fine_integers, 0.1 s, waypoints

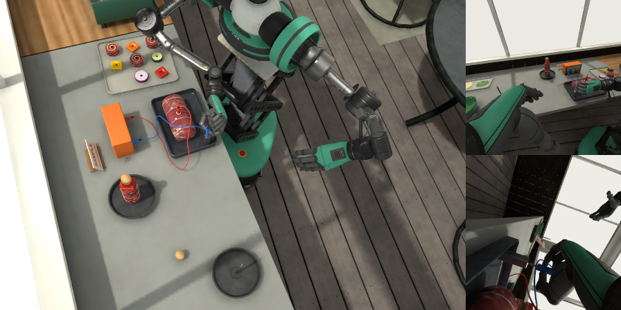R 421 166 101, 93 13 -34, -11 99 9, 2, tips 17 34 106, 19 57 107, 6 45 63, -10 43 55, -22 42 51. L 297 500 306, -13 -53 -83, -95 30 -5, 96, tips 15 12 123, 21 -106 124, 4 -106 125, -13 -107 122, -28 -104 102. Base. Camera 947 648 1422, -37 -24 -90, -71 70 10
42073,16596,10084,-390,19176,1610,168,1716,3449,10585,1854,5709,10708,609,4525,6264,-1022,4319,5519,-2191,4167,5060,29699,49982,30602,15498,-21508,5163,9600,1502,1199,12308,2110,-10566,12424,397,-10619,12530,-1254,-10691,12154,-2814,-10439,10221,0,0,0

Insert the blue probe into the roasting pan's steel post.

42176,16129,7432,464,20158,2241,0,2091,5818,8994,2417,3438,9074,608,4447,6259,-1040,4410,5495,-2161,4183,5085,29774,49925,30595,15498,-21503,5153,9600,1502,1199,12308,2111,-10566,12424,396,-10619,12530,-1255,-10691,12154,-2814,-10438,10221,20,34,0
